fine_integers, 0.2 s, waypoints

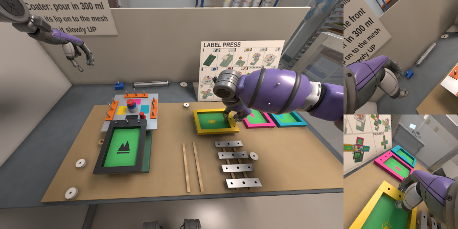R 489 -287 48, -1 4 -100, 1 -100 -4, 24, tips 15 28 124, 24 67 125, 7 67 125, -10 44 55. L 660 338 230, 0 0 -100, -96 26 0, 38, tips 15 -20 125, 24 -74 125, 6 -74 126, -10 -41 66. Base. Head -3 50. Camera 177 -3 462, 65 -3 -76, -4 -100 0
48884,-28676,4815,-31042,-113,187,2421,1521,2806,12410,2405,6725,12508,714,6731,12504,-997,4359,5541,65962,33837,23005,-19028,24920,7,3836,1513,-2033,12472,2417,-7376,12541,642,-7362,12555,-981,-4051,6606,0,0,0,-436,8680

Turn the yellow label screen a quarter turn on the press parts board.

48850,-28572,3619,-31136,128,488,1021,1825,5523,11390,2231,5462,12126,609,5293,11977,-996,4367,5543,65961,33849,23054,-18825,25060,27,3852,1525,-2008,12474,2415,-7382,12538,640,-7368,12551,-983,-4050,6616,-12,-17,0,-608,8655
